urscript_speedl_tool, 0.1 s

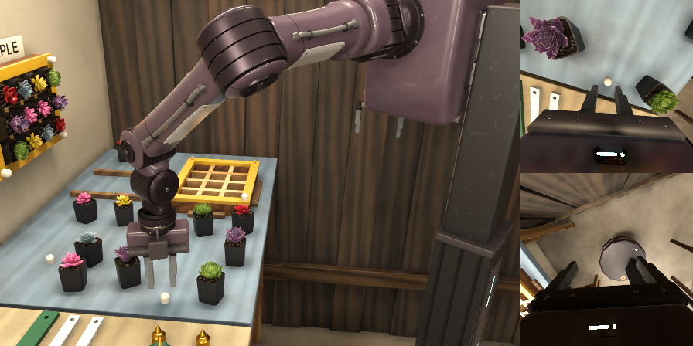R 367 438 1356, 0 100 1, 95 0 -32, 110. L -178 557 756, 0 100 0, 99 0 17, 30. Base. Camera 1411, 1 40 92, 100 -2 0

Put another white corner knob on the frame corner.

speedl(in_tool([0.000, 0.000, 0.000, 0.00, 0.00, 0.00]), a=5) # right
rq_move(0) # right
speedl(in_tool([0.000, 0.000, 0.000, 0.00, 0.00, 0.00]), a=5) # left
rq_move(185) # left
set_base([0.000, 0.000, 0.00])
